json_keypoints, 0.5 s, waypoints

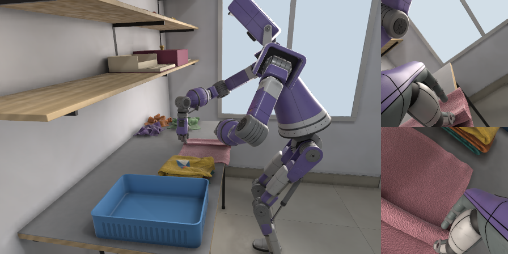R 507 -2 43, -2 -45 -89, 4 89 -45, 13, tips 15 27 124, 15 67 126, 6 43 74, -10 40 66. L 276 -10 45, 2 -45 -89, -4 89 -45, 11, tips 15 -28 124, 15 -65 126, 6 -44 73, -10 -40 66. Base. Camera 181 1299 569, 21 -92 -32, -98 -21 -3
{"right": {"points": [509.8, 52.9, 149.9, 506.4, -16.2, 50.5, 507.7, 12.9, 35.6], "thumb": [15.2, 27.2, 124.4], "index": [15.4, 66.5, 125.8], "middle": [6.0, 43.3, 73.7], "ring": [-9.8, 40.1, 65.5]}, "left": {"points": [273.2, 43.8, 152.6, 275.1, 3.9, 38.3, 276.3, -24.0, 52.4], "thumb": [15.0, -28.3, 124.3], "index": [15.3, -65.3, 125.5], "middle": [6.0, -43.7, 73.5], "ring": [-9.7, -39.6, 65.5]}, "base": [0.0, 0.0, 0.000]}

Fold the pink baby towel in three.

{"right": {"points": [508.5, 68.3, 155.6, 504.8, -5.7, 58.6, 506.6, 33.2, 38.8], "thumb": [15.1, 18.6, 124.3], "index": [15.0, 74.8, 125.6], "middle": [5.7, 43.4, 73.8], "ring": [-9.9, 40.1, 65.0]}, "left": {"points": [272.6, 59.8, 158.5, 274.3, 25.0, 41.7, 275.8, -13.1, 60.8], "thumb": [14.9, -18.8, 124.3], "index": [14.5, -75.0, 125.6], "middle": [6.1, -43.2, 74.3], "ring": [-9.7, -39.8, 66.1]}, "base": [-0.1, 0.0, 0.000]}
